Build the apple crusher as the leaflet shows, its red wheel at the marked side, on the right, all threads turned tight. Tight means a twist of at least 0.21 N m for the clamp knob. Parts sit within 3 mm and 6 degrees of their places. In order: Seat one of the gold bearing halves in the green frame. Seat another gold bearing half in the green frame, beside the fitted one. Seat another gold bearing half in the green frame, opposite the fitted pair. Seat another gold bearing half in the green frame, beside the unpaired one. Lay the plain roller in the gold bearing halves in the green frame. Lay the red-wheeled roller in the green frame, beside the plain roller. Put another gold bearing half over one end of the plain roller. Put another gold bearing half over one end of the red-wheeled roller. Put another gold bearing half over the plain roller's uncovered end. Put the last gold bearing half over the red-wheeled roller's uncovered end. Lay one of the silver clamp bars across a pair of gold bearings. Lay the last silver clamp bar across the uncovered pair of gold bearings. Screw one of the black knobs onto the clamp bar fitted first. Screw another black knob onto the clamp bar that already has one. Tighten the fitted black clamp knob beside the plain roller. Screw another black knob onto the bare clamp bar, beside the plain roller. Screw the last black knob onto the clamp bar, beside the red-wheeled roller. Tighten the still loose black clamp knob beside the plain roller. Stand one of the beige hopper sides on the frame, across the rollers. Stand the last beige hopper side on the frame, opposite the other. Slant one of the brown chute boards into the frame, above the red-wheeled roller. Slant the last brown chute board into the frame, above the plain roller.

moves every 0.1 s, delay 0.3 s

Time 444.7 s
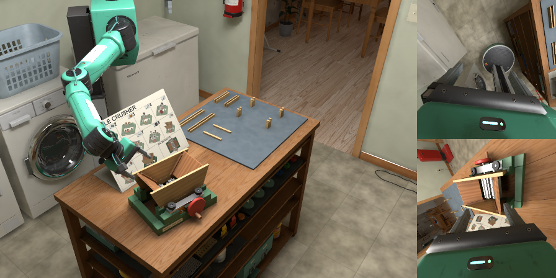C536 R441726519548578539438562452080e377677583 L443683824500600500521500402110e394655899

done
